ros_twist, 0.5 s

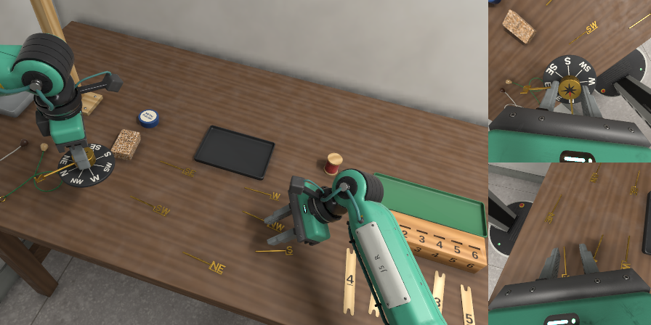R 558 -147 77, -23 59 -77, 87 48 10, 36. L 492 238 204, 0 0 -100, -73 -68 0, 40. Camera 168 -187 782, 59 18 -78, 37 -92 7

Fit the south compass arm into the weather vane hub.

right_twist: {linear: {x: -0.007, y: -0.051, z: -0.075}, angular: {x: -0.20, y: 0.10, z: -0.14}}
right_gripper: {position: 0.036}
left_twist: {linear: {x: 0.000, y: -0.001, z: 0.000}, angular: {x: 0.00, y: 0.00, z: 0.00}}
left_gripper: {position: 0.000}
